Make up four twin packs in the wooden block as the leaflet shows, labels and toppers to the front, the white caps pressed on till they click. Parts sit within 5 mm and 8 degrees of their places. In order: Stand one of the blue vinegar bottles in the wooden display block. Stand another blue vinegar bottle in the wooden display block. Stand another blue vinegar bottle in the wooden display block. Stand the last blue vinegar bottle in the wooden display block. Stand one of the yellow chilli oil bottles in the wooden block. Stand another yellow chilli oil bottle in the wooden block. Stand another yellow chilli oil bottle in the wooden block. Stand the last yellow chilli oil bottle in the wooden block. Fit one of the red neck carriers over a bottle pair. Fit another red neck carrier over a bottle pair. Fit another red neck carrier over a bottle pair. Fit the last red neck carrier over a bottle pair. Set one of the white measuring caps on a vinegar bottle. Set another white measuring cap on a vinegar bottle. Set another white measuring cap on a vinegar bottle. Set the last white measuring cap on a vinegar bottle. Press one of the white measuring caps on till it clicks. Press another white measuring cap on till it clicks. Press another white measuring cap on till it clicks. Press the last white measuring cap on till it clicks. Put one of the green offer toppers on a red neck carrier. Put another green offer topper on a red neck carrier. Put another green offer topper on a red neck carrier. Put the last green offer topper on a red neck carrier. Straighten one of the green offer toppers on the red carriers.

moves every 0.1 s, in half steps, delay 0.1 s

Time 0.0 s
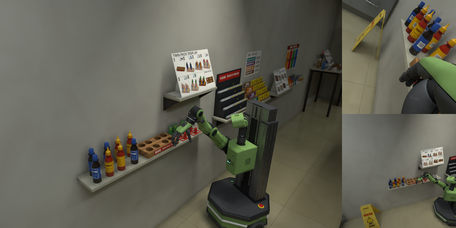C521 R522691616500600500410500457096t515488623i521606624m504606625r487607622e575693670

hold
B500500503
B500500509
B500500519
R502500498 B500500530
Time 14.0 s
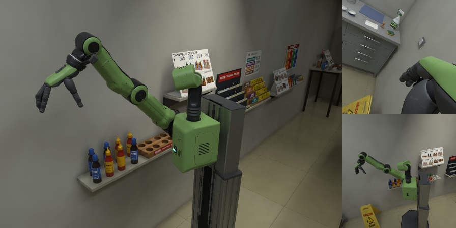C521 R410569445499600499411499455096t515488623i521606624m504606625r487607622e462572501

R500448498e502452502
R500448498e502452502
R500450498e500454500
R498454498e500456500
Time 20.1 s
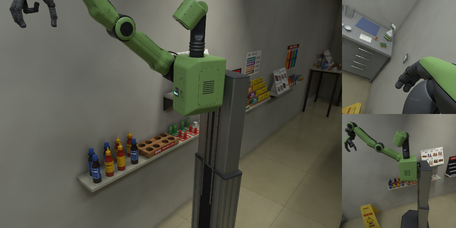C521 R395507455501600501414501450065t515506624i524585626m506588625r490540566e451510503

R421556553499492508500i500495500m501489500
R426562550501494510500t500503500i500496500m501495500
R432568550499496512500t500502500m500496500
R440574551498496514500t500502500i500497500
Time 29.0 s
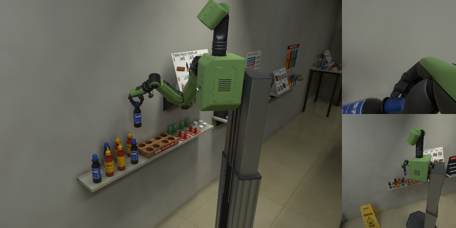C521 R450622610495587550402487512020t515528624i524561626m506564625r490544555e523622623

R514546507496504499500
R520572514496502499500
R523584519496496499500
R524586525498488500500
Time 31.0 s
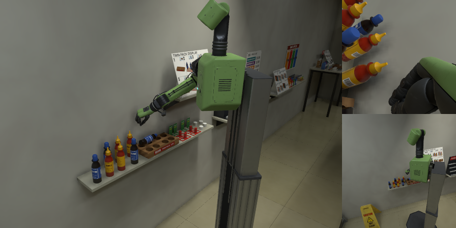C521 R454661625477588541405489470000t515543624i524550626m506552625r490541565e546592648

R510500473496496499500t501498499i500506500m500507500r500500499
R520500452492492500500t500478501i501523501m501523501r500500502
R528498434486488501500t500470501i501528500m501527501
R533498421482486500500t500472501i500519500m500522501
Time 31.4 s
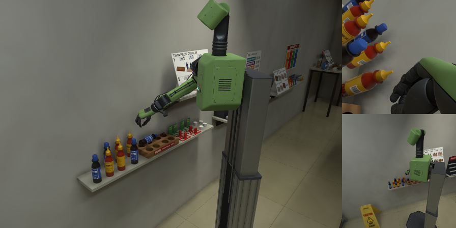C521 R457662618476590536406488467014t515534624i524562626m507564625r490541564e548593648

R540496415482486500500i499513499m499512500
R542494415482486502500
R544492414480488502500
R546490416481490504500
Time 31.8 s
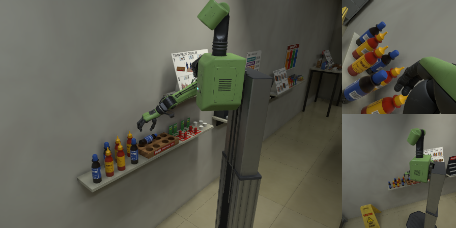C521 R465661600472593521410482460053t515513624i524580625m506581625r490541565e554598645

R545488420484490504500
R542486431487492505500
R535488447488496503500
R526490463492498502500
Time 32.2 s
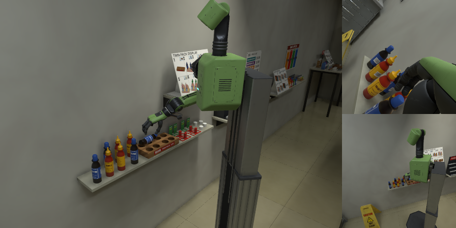C521 R473658584467594509414474457054t515512624i524581625m506582625r490541565e566606636

R514496482496498501500
hold
hold
R498500500
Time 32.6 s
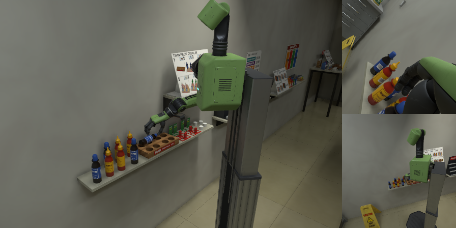C521 R476657580467594506414473457054t515512624i524581625m506582625r490541565e571609632

B502500500
B510500499
B523500496
B536499489
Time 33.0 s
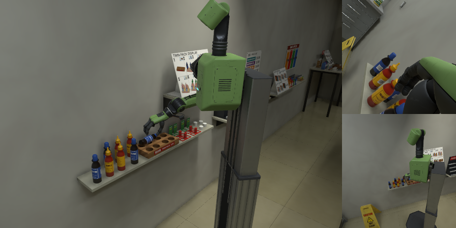C521 R474657579466594506415472456054t515512624i524581625m506582625r490541565e568608632

B547499483
B556498483
B563498483
R500500500 B565497483
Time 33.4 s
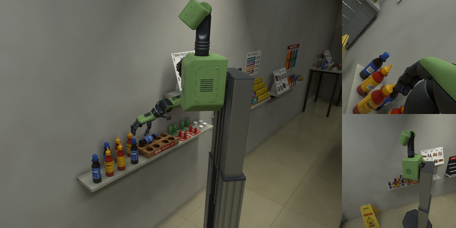C521 R454657578467594507413472458054t515512624i524581625m506582625r490541565e552609630

B564497485
B560498488
B553498491
B543498493
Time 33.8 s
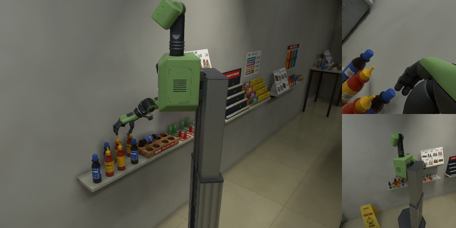C521 R429658579467594508412473461054t515512624i524581625m506582625r490541565e529608627

B532498495
B518498499
B505498499
B498498492
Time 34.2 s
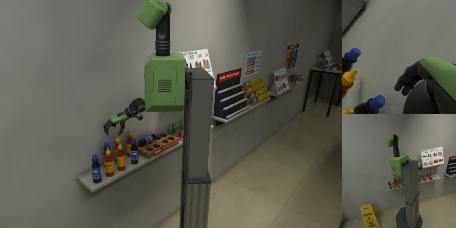C521 R418658580468594508411473463054t515512624i524581625m506582625r490541566e517608626

B495498479
B493498463
B491499450
B489499438
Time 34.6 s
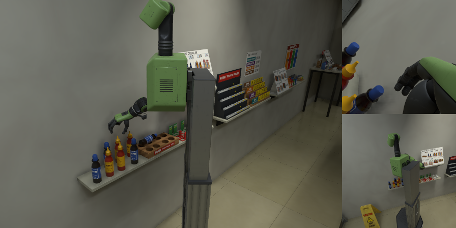C521 R425657585468594511409473469054t515512624i524581625m506582625r490541566e524608625

B488499430
B487499424
R502500499 B486499418
B485500416
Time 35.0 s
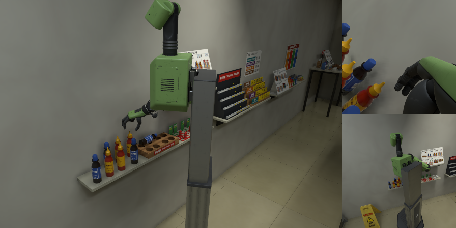C521 R444657600471594517405473487054t515512624i524581625m506582625r490541566e547608620

B485500415
B486500418
B487499424
B488499432
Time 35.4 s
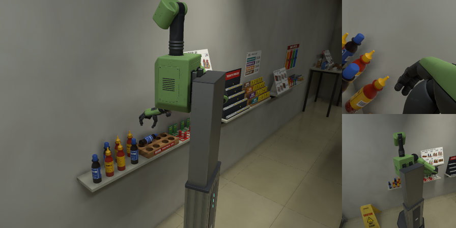C521 R468658611475594523404473509054t515512624i524581625m506582625r490541566e573608608

B489499442
B491499452
B494499466
B497499481
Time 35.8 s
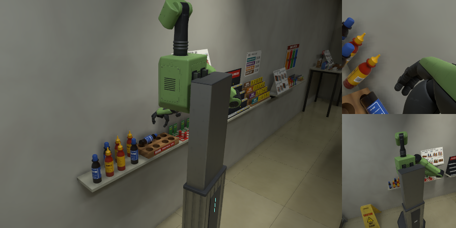C521 R486657615479594526407473523054t515512624i524581625m506582625r490541566e590608595

hold
hold
hold
hold
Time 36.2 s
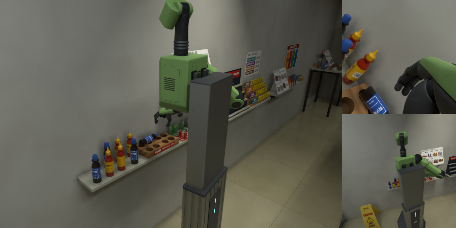C521 R488658616480594527407473525054t515512624i524581625m506582625r490541566e593608592

R501498498
hold
hold
hold
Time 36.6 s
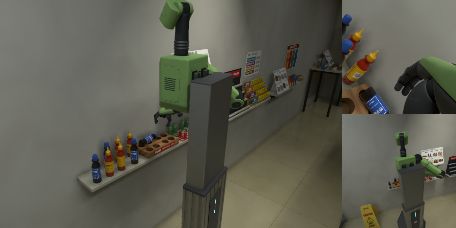C521 R488657616479594527407473525054t515512624i524581625m506582625r490541566e593608592

R491514509498506506500 B500500500
R480530518496512512500
R469550527494518518500
R458562534494520523500
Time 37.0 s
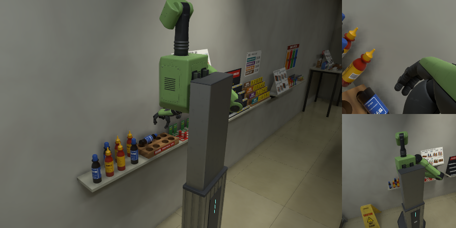C521 R485661618476593526410468531054t515512624i524581625m506582625r490541566e591612588

R448574539493522524500
R442578540494520523500
R444574537496516519500
R449566530496512517500
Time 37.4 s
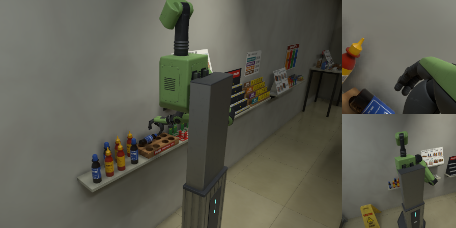C521 R474677626464590527422456545054t515512624i524581625m506582625r490541566e578628574

R459552523496510512500
R471538516497506508500
R486520510
R496506502
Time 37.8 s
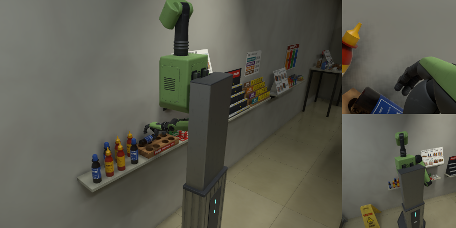C521 R466687631459587527429451551054t515512624i524581625m506582625r490541566e565636571

R500500500500500500500
hold
hold
R496510502
R492520504
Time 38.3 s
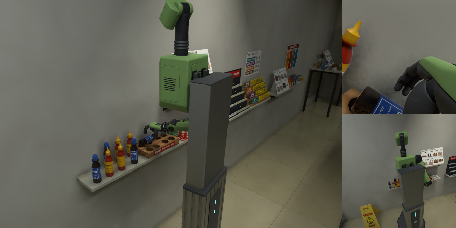C521 R466687631459587527429451551054t515512624i524581625m506582625r490541566e564636571

R490526507500502500500
R490524507
R490524507
R491520506
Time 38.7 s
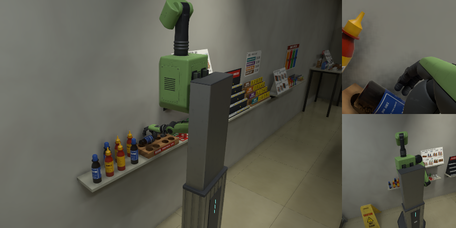C521 R464692632459587528430451551054t515512624i524581625m506582625r490541566e560638571

R495512504501500498500
hold
R500500500500500500500
hold
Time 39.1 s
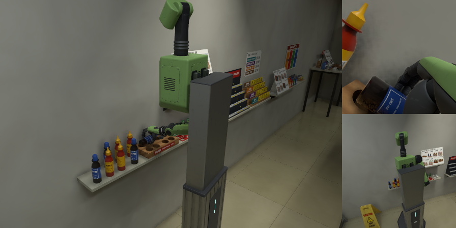C521 R463694633460587528430451551054t515512624i524581625m506582625r490541566e557639571

Rt500505500i500496500m500496500
R498502499t500506500i500495500m500495500
R497504500i500495500m500495500
Rt500504500i500495500m500495500
Rt499500500i500499500m500499500
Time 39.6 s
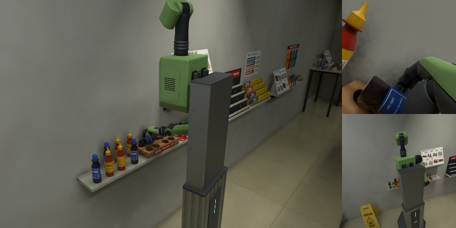C521 R463695633459587528430450551046t515517624i524577625m506577625r490541566e557639571

Rt500509499i500496500m500496499r500500499
Rt501518497i499492499m500492498r500500497
Rt502524495i499489498m500490497
R498498499t502522495m500489497r500500497
R498484499t502523495i499487498m499487497r500500497
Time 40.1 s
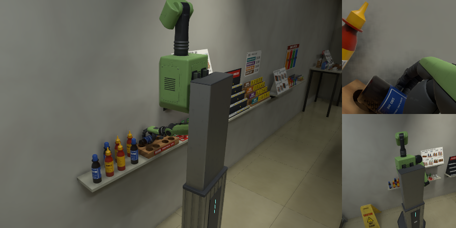C521 R463695633459587528430451551042t515519624i524576626m506576625r490541563e557639571

R498468499
R501462498503498500500r500500497
R503464495506496499500m500489497r500501497
R505476493512492497500
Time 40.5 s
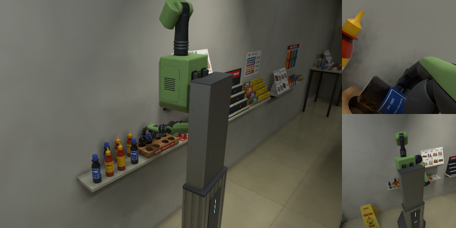C521 R463690633460587528429451551041t515518624i524575626m506575625r490541560e559638571

R506490492517490493500
R506496492524488490500r500501498
R504496491527486490500
R505494489531484488500
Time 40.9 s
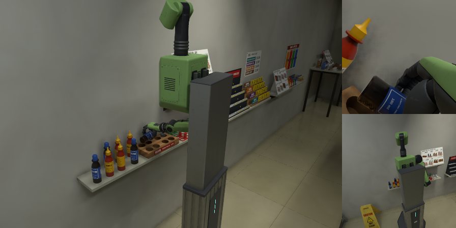C521 R464687632461585536424449540041t515518624i524575626m506575625r490542557e561637570

R505492489534484487500
R506492492535484488500
R505492493534486490500
R502492494534486490500
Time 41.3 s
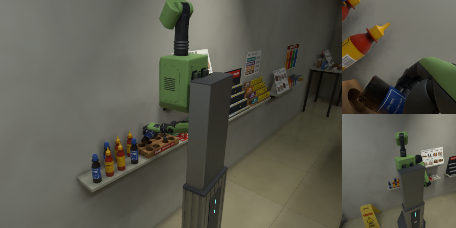C521 R465685631463578551416449518041t516518624i524575626m506575625r490543556e563637567

R502490494535488488500
R502490494535488488500
R502490494537488490500
R502490494537490490500
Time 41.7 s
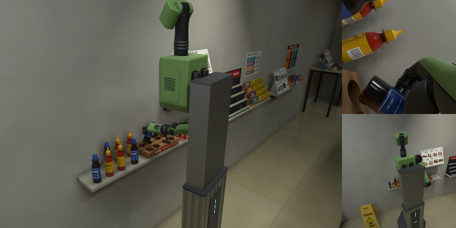C521 R465683630464566566411454498041t516518624i524575626m506575625r490543556e563637565

R502488494536490491500
R502488494536492491500
R502490494533494492500
R501490496529494494500
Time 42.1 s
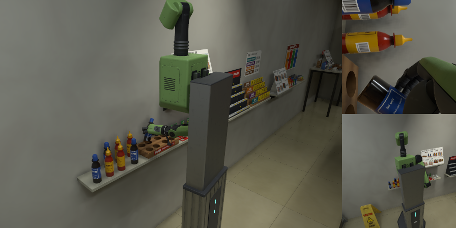C521 R466680629463549579409463480041t516518624i524575626m506575625r490543556e563636562

R502492497523496495500
hold
hold
R498498499
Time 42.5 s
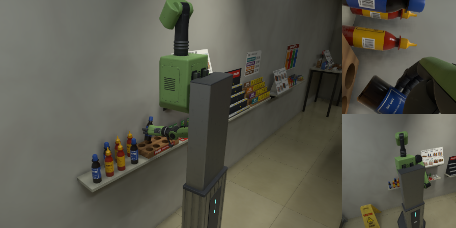C521 R466679629462537585409470472041t516518624i524575626m506575625r490543556e563636560

hold
B500500499
B501500489
B502500472
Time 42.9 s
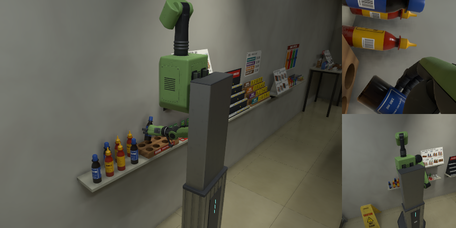C521 R466679629462537585409470472041t516518624i524575626m506575625r490543556e563636560

R502500501 B503500456
Rt500524494r500501500 B503500453
B502500462
B501500481
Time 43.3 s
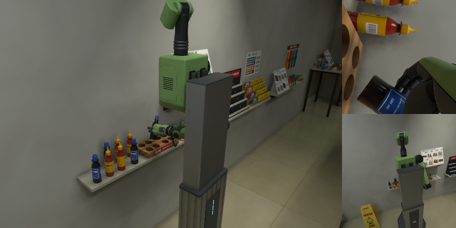C521 R477679635471537588406470482041t516518624i524575626m506575625r490543556e566636557

hold
R496498498
hold
hold
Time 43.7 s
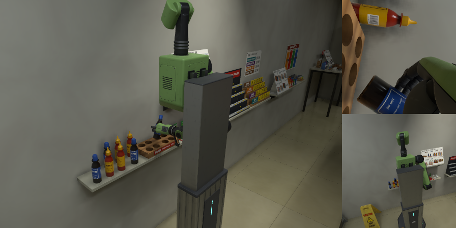C521 R481679637474537589406470485041t516519624i524575626m506575625r490543556e568636555

hold
R500502509508498497500
R498506517519498494500
R495510527528498490500
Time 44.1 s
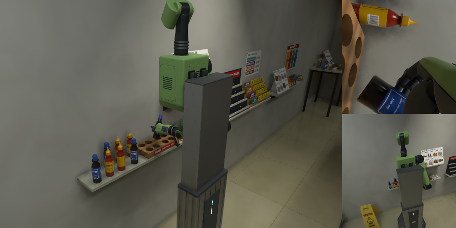C521 R481679637474536590406471484041t516519624i524575626m506575625r490543556e567637556

R495512531532498485500
R496512534535498485500
R498514535537498485500
R498514533534500486500
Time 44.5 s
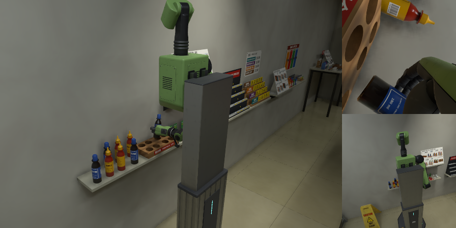C521 R480680644475517595404484477041t516519624i524575626m506575625r490543556e563639561

R498514530530502486500
R499520524522502489500
R498522517513502493500
R498516508
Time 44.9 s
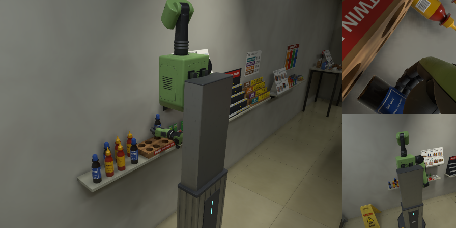C521 R480683650476498597403498476041t516519624i524575626m506575625r490543556e557640566

hold
hold
hold
R499508497
R499518497500502500500
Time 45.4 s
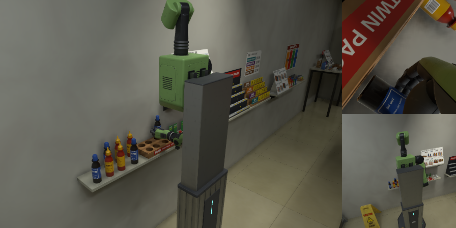C521 R480685651476497597403500476041t516519624i524575626m506575625r490543556e555641568

R499524497
R498524499500502500500
R500524500498502499500
R499522502
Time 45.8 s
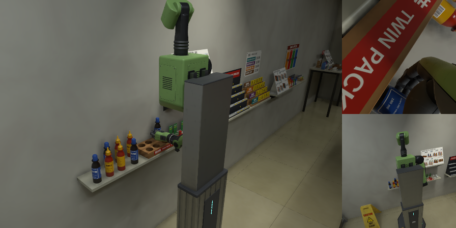C521 R480690651477497597403500477041t516519624i524575626m506575625r490543556e552641569

R500520500
R498518499500502500500
R498510499
hold
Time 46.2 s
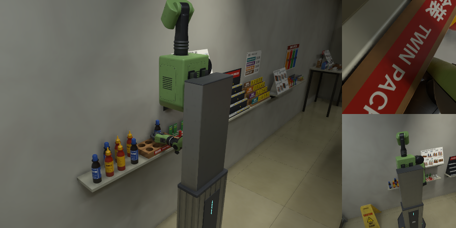C521 R479694651478497598402500478041t516519624i524575626m506575625r490543556e549642570

hold
R500502500t500518496i499491498m500492498
R500504500t500506499i500497499m500497499
Rt500499500i500501500m500501500
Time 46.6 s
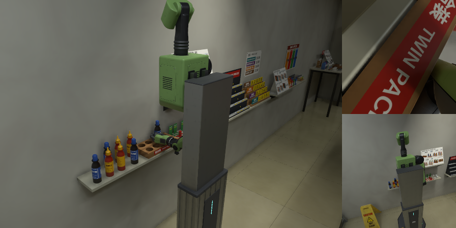C521 R479695651479497598402499479042t515518624i524575626m506575625r490543556e548642570

Rt501498500i500502500m500502500
Rt501498500i500504500m500504500
R502498496t501497500i500504500m500504500
R505488482500498500500t500490500i500509500m500509500r500498504
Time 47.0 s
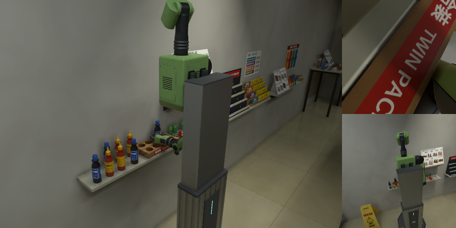C521 R479695651479498598402500479048t515515624i524578625m506578625r490543556e548642571

R510476469497498501500t500492500r500499505
R520466458492496507500r500499505
R530462459484494514500t500499500r500499505
R534468473476494519500r500499504
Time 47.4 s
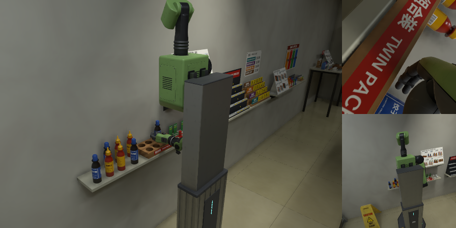C521 R482690644476501597403495477064t515507624i524586625m506586625r490542561e554641565

R532476490472492519500r500498504
R528482499469494520500
R526486502467494519500
R525488504467494516500
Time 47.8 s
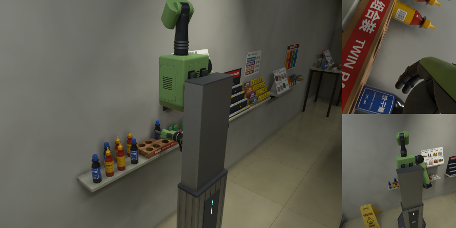C521 R488686642471518594406477475064t515507624i524586625m506586625r490540566e566637562

R526490507466494514500
R524492510464496513500
R522494514463498510500
R520494517462500507500
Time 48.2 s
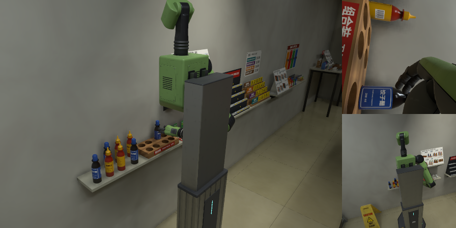C521 R494685643465538586410462480064t515507624i524586625m506586625r490540566e575633566

R520494517463502506500
R522494518464504504500
R523494521463506501500
R526494523462508498500
